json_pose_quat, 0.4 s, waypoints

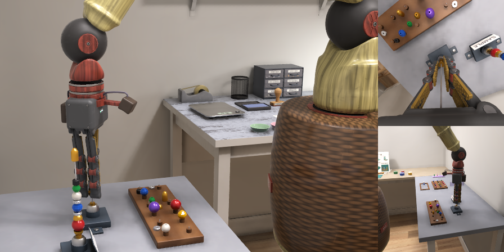R 576 223 76, -1 -1 -100, 13 99 -1, 14. Camera 358 1159 449, 3 -97 -26, -100 -3 1
{"arm": {"position": [0.576, 0.223, 0.076], "rotation": [0.002, -0.065, -0.998, 0.003], "gripper": 0.014}}

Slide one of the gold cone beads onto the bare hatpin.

{"arm": {"position": [0.576, 0.223, 0.072], "rotation": [0.003, -0.065, -0.998, 0.003], "gripper": 0.030}}
